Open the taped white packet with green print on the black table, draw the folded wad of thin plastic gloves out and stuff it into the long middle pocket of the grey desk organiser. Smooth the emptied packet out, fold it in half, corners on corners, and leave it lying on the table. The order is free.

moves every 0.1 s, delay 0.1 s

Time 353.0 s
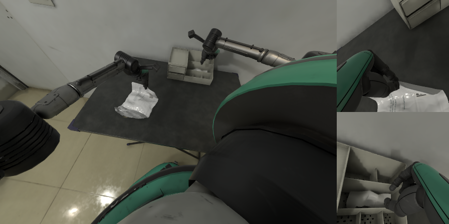C557 R559596406500598520551483584007t515531624i515563625m507543574r490540566l478539560e600528311 L480614363509599492489493401000t513459625i516447626m506455563r490457556l478458551e440550265

R497486483499487500500e493433492
R494487483500485500500
R490493483501483499500
R486499482501481498500
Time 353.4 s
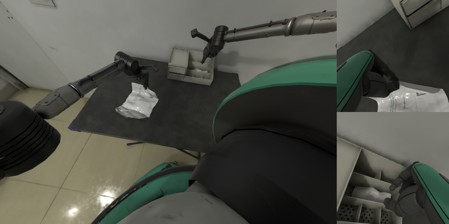C557 R557591400497598520534483592007t515531624i515563625m507543574r490540566l478539560e599508308 L480614363509599492489493401000t513459625i516447626m506455563r490457556l478458551e440550266

R483502482501480498500
R482503482502480498500
R481504482502480498500
R482504482502480498500
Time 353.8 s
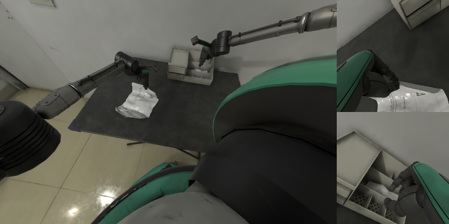C557 R550592393494598521507479598007t515531624i515563625m507543574r490540566l478539560e600504304 L480614363509599492489493401000t513459625i516447626m506455563r490457556l478458551e440550265

R482504482501480498500
R481503483501480499500
R481503483501480499500
R481504482502480498500
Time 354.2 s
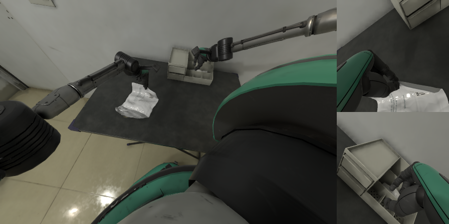C557 R542594385490597521479478595007t515531624i515563625m507543574r490540566l478539560e601503302 L480614363509599492489493401000t513459625i516447626m506455563r490457556l478458551e440550265

R482504482502480498500
R483505482502480499500
R486506481501480499500
R490508480501481499500
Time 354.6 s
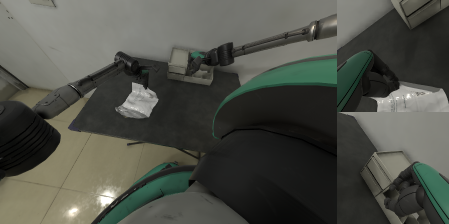C557 R535595378487597521453476585007t515531624i515563625m507543574r490540566l478539560e603504300 L480614363509599492489493401000t513459625i516447626m506455563r490457556l478458551e440550265

R495509479501482500500
R499511478501482501500
R501513477500482501500
R502513477500483501500
